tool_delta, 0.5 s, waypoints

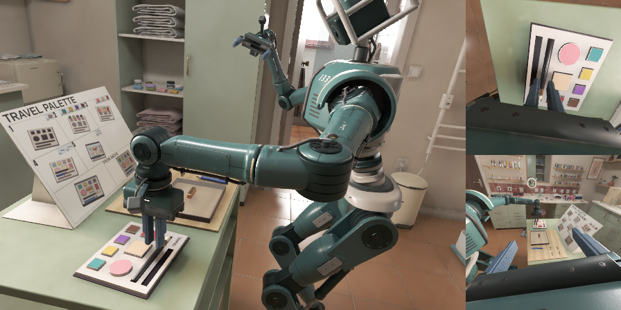R 66 47 1199, -36 24 -90, -91 -29 29, 110. L -130 408 523, 1 100 0, -94 0 33, 15. Base. Camera 460, 3 37 93, 100 -8 0

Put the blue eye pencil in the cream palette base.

R500500500 L370510480501500561500
